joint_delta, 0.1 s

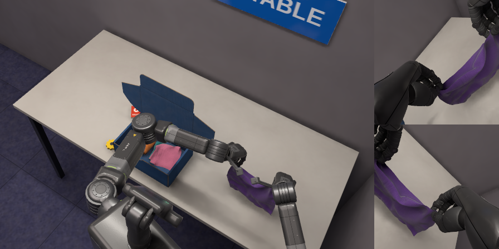R joints 79 38 -63 99 61 -77 33, 559 -130 1010, 2 1 -100, 92 38 3, 0, tips 17 49 120, 23 59 125, 4 56 124, -13 53 122, -27 55 110. L joints 87 27 -75 103 51 -88 66, 528 51 1010, 3 -1 -100, -100 9 -3, 0, tips 16 -54 119, 23 -57 125, 3 -55 124, -13 -52 122, -27 -54 109. Torso joints 284. Base. Camera -168 -320 2297, 43 40 -81, 72 -69 4

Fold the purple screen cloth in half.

R509523515531531484486500t502520489i497482493m500494497r500500500l500500500 L515487511533510447545500t503484491i497516493m501506497r500499500l500500500 B500500500
